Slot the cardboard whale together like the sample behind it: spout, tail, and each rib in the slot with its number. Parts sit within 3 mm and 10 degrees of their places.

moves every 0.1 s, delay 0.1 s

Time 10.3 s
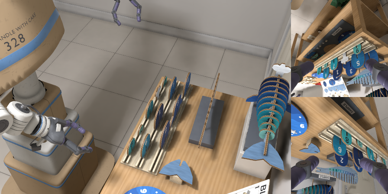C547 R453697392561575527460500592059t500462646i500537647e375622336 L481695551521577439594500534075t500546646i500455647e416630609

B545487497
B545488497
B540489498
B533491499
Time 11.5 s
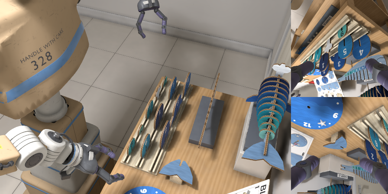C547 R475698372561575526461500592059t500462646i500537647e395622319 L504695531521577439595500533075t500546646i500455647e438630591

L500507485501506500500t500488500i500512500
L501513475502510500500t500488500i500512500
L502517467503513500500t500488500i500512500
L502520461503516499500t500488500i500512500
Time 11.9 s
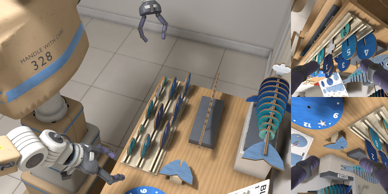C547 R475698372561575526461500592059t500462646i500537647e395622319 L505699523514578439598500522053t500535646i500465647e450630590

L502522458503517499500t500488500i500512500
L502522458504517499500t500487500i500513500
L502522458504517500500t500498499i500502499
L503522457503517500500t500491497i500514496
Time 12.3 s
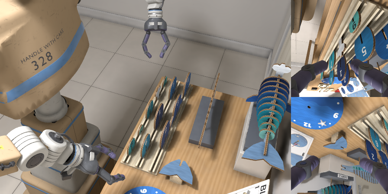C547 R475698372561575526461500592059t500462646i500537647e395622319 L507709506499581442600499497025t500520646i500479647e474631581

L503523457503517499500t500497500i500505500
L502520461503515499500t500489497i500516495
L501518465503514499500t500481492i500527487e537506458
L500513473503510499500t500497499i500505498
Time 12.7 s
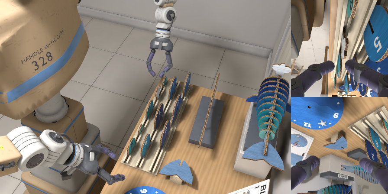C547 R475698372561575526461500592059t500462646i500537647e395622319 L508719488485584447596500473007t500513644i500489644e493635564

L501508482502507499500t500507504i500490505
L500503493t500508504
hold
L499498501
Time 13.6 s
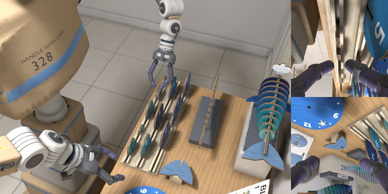C547 R475698372561575526461500592059t500462646i500537647e395622319 L509723481481585451593500464015t500516646i500485646e497636558

L495514491
L495515491
L496511493t500495500i500505500
L497506496
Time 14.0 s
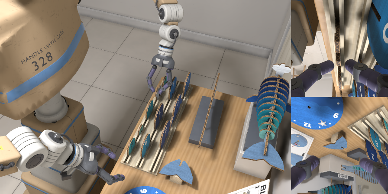C547 R475698372561575526461500592059t500462646i500537647e395622319 L507729478481585451593500464015t500516646i500485646e499639554

L498502498t500495500
Lt500495500i500505500
Lt500495500i500505500
Lt500497500i500502500
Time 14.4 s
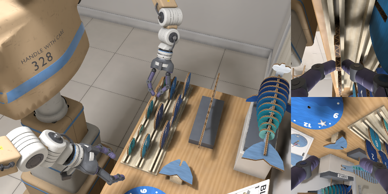C547 R475698372561575526461500592059t500462646i500537647e395622319 L507730477481585451593500464004t500510646i500489647e499640554

Lt500496497i500507496
L499495501t500491495i500515493
L499487501t500487493i500520490
L499478500500497500500i500518491
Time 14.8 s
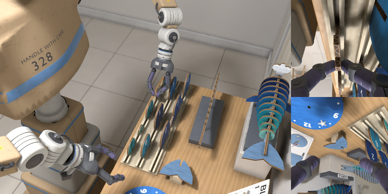C547 R475698372561575526461500592059t500462646i500537647e395622319 L507729477481585451593500464001t500509646i500491646e499639554

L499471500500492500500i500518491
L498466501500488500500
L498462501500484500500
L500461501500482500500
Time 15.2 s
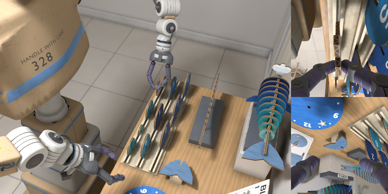C547 R475698372561575526461500592059t500462646i500537647e395622319 L507717477488585449597500477000t500508646i500491646e495634561

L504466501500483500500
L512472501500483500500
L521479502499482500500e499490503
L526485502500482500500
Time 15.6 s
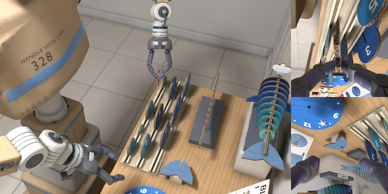C547 R475698372561575526461500592059t500462646i500537647e395622319 L511703478502585447600499504000t500508646i500491646e493629565

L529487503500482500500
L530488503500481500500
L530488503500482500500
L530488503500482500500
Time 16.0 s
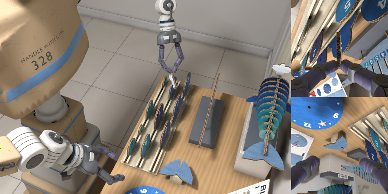C547 R475698372561575526461500592059t500462646i500537647e395622319 L525698479516585450595500531000t500508646i500491646e493627564

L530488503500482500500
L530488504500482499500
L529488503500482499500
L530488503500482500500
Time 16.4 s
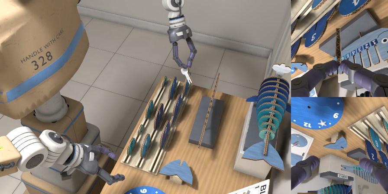C547 R475698372561575526461500592059t500462646i500537647e395622319 L538694481529585455584500554000t500508646i500491646e496625561

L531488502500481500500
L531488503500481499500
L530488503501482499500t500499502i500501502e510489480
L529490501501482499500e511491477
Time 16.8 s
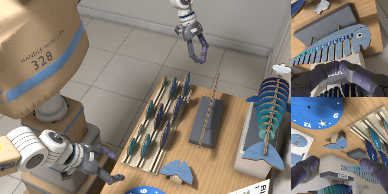C547 R475698372561575526461500592059t500462646i500537647e395622319 L552689483539585465566501575000t500506645i500494645e500622554

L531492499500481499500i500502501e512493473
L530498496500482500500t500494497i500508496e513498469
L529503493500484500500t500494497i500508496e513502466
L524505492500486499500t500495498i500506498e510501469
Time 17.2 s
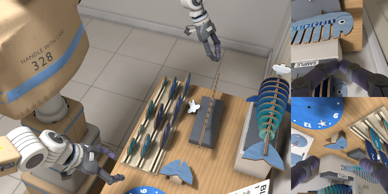C547 R475698372561575526461500592059t500462646i500537647e395622319 L566688482547585476544501590000t500506647i500493647e505621542

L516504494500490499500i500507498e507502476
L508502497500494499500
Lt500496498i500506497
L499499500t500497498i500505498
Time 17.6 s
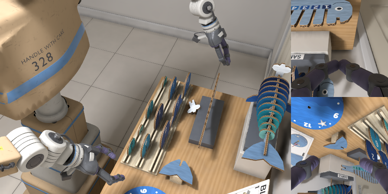C547 R475698372561575526461500592059t500462646i500537647e394622319 L573690480550585483532500595000t500506647i500493647e507622536

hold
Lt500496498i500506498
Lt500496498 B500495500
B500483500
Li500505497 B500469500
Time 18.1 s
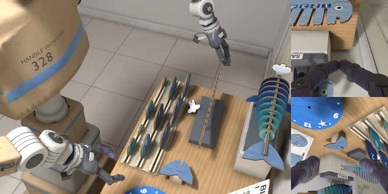C547 R475697371561575526461500592059t500462646i500537647e393622316 L573690480550585483532501595000t500506646i500494647e506622533

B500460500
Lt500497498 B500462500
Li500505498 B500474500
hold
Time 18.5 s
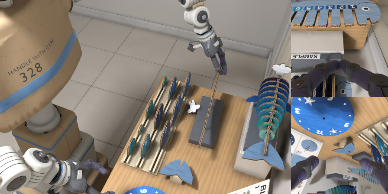C547 R468698355562574526461500592059t500462646i500537647e387622303 L565689463550585483532500595000t500506646i500493646e500622520

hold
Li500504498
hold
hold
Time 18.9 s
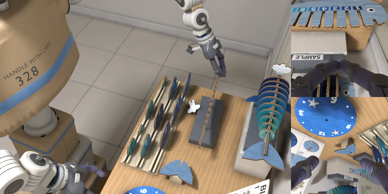C547 R469697357561575526461500592059t500462646i500537647e387622303 L566691465550585483532501595000t500507646i500494646e500622520

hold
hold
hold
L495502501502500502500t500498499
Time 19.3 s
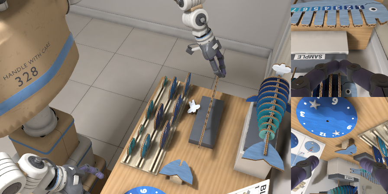C547 R468698355561575526461500592059t500462646i500537647e387622303 L566690464550585483532500595000t500507646i500493646e500622520

L489506500504501504500t500505500i500497500
L484512499506502506500t500519501i500482501
L479517499508502509500t500525500i500472501
L476519499510502510500t500525500i500474501
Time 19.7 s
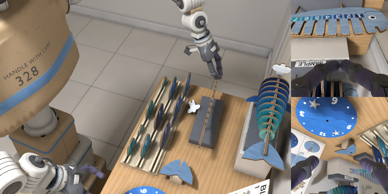C547 R468698356561575526461500592059t500462646i500537647e387622303 L561694464544589488534496594014t500517646i500486647e501622515

L474521499511503511500t500514499
L474524499511503512500i500493499
L476525499510503511500t500501500e501501468
L480527501510502510500i500500499
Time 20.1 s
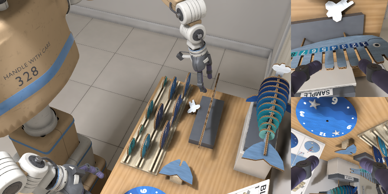C547 R468698356561575526461500592059t500462646i500537647e387622303 L550705463528596500539489591054t500536646i500465647e502623504

L484528502509502509500
L490530503507502508500t500499500e498515470
L496530505505502506500i500501500e498516473
L500529505504501504500t500499500e496519474
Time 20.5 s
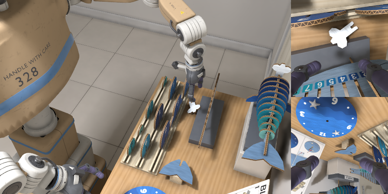C547 R468698356561575526461500592059t500462646i500537647e387622303 L545718464516598511544483588053t500535646i500465646e502628493

L500529506504501503500
L501522505503501502500
L501516503501501502500
L500508502
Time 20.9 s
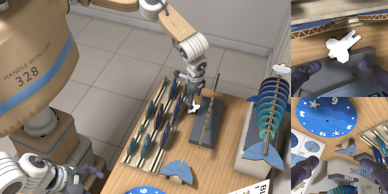C547 R468698356561575526461500592059t500462646i500537647e387622303 L545729466511598516546481587052t500535646i500466646e500637484

hold
hold
L498498502
hold
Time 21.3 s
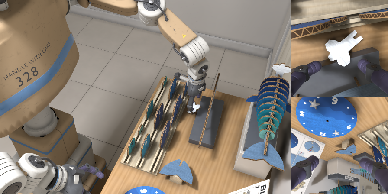C547 R468698356561575526461500592059t500462646i500537647e387622303 L546731466510598516546481587052t500535646i500466646e500637484

hold
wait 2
L498499502
L497499503
L497499503
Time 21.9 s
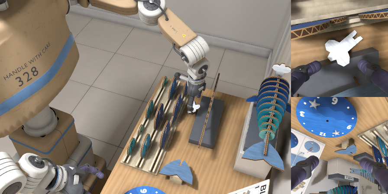C547 R468698356561575526461500592059t500462646i500537647e387622303 L545731466510598516546481587052t500535646i500466646e500637485

hold
hold
L498504503
L498510503i500501500
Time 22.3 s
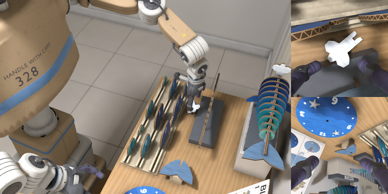C547 R468698356561575526461500592059t500462646i500537647e387622303 L545731466510598516546481587052t500535646i500466646e500637485

L499514504t500496499i500506499
L499513504501500499500t500499500i500501500
L499513504t500496500i500505500
L499511503t500500501i500499501
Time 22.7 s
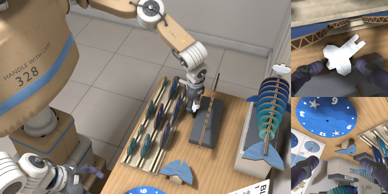C547 R468698356561575526461500592059t500462646i500537647e387622303 L546738468511598517546480587047t500533646i500469646e499642483

L499509503
L499508503t500501500
L499504503i500499500
hold
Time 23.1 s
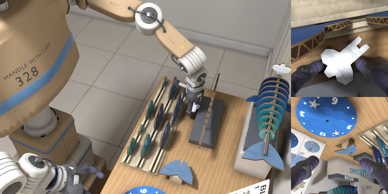C547 R468698356561575526461500592059t500462646i500537647e387622303 L546742468511598517546480587047t500532646i500469647e497646481

hold
hold
Lt500495500i500505500
hold
Lt500495500i500505500
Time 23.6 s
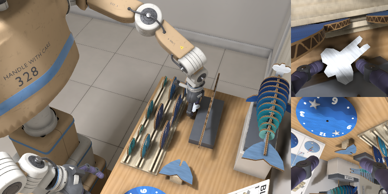C547 R468698356561575526461500592059t500462646i500537647e387622303 L546742468511598517546480587041t500529646i500471647e497646481

Lt500495500i500505500
Lt500495500i500505500
Lt500499500i500502500
Lt500497499i500507498
Lt500494498i500512496
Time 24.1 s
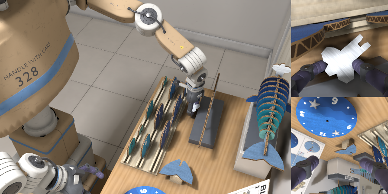C547 R468698356561575526461500592059t500462646i500537647e387622303 L546742468511598517546480587036t500526646i500473647e497646481

Lt500491497i500514495
Li500513496
Lt500490498
hold
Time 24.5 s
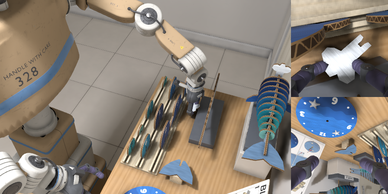C547 R468698356561575526461500592059t500462646i500537647e387622303 L546742468511598517546480587034t500526646i500475646e497646481

hold
L498494502t500495499i500507499
L498489502t500496499i500505499
L498484502
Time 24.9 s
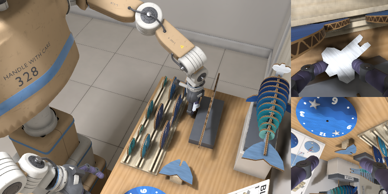C547 R468698356561575526461500592059t500462646i500537647e387622303 L546740468511598516546480587034t500526646i500475647e498644482

L497481502
L498476502i500507499
L498472503
L497474502
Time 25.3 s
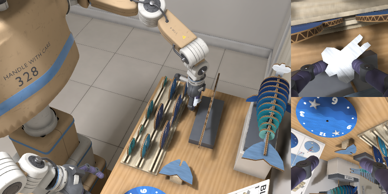C547 R468698356561575526461500592059t500462646i500537647e387622303 L546730468511598516546480587035t500526646i500474647e500637486

L498481501
L498489501
hold
hold
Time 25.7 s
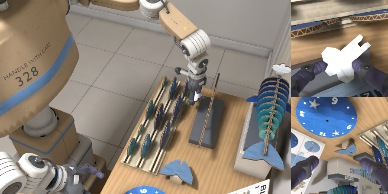C547 R468698356561575526461500592059t500462646i500537647e387622303 L546725468511598516546480587035t500526646i500474647e501633488

hold
R499496501e499505499 L499496502
R499490501e496509498 L499490501e498500496
R499482501e494508498 L498481501e498495498
R499476501e495503499 L497476502e498489499
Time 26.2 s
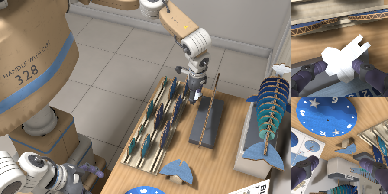C547 R468695355561575526461500592059t500462646i500537647e385625302 L546723468511598516546480587035t500526646i500474647e501632488

R499472501e497498500 L498473502e498484497
R499475501e498496501 L498476502e498484496
R500477501e500496501 L498478501e498485495
R500481501e500499502 L498481501e498488495
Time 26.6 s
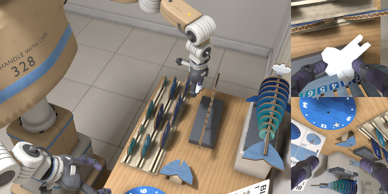C547 R468684355561575526461500592059t500462646i500537647e383623302 L546712468511598516546480587035t500526646i500474647e501625489

R499486501e500502503 L498486501e497491494
Re500506503 L498493502e497496494
hold
hold
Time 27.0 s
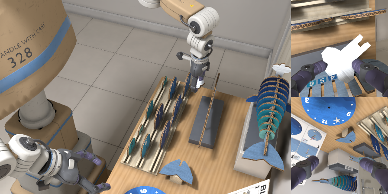C547 R468680355561575526461500592059t500462646i500537647e383624303 L546708468511598517546480587035t500526646i500474647e500622488

L498498501
hold
L498497502499499500500
L498495502499497498500
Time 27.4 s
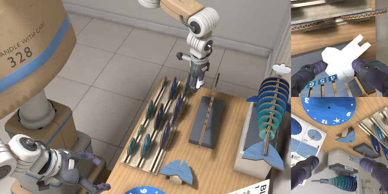C547 R468680355561575526461500592059t500462646i500537647e383624303 L546708468511598516546481587035t500526646i500474647e500622488

L498491501498495495500
L497487502496491492500e505492523
L497484502495489490500e505488524
L497482502495487489500e503488521
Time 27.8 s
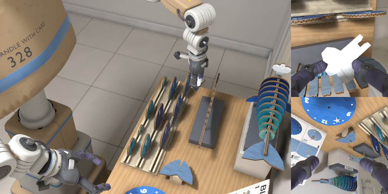C547 R468680355561575526461500592059t500462646i500537647e382624303 L546703468520597514533480592035t500526646i500474647e502619498

L498483502495487489500e502490516
L500485503494486489500e501491515
L502489503494486489500e501490509
L504492504495487489500e500492505
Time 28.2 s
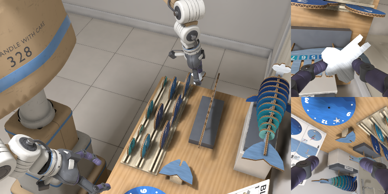C547 R468680355561574526461500592059t500462646i500537647e383624303 L547697469533594512510484598035t500526646i500474647e502614505

L504494506495487489500e500494505
L505493505494486488500e499493501
L504495505495486488500e500496498
L505494505495487489500e500495497
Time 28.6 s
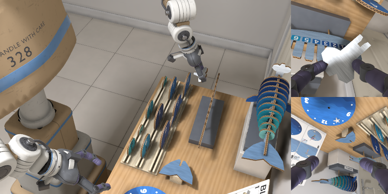C547 R468680356561575526461500592059t500462646i500537647e383624303 L549695471547587513488491599035t500526646i500474647e502612507

L505494505495487489500e501498496
L505495505495487488500e501499493
L505495505495486488500e501499489
L506493504495486488500e500498486
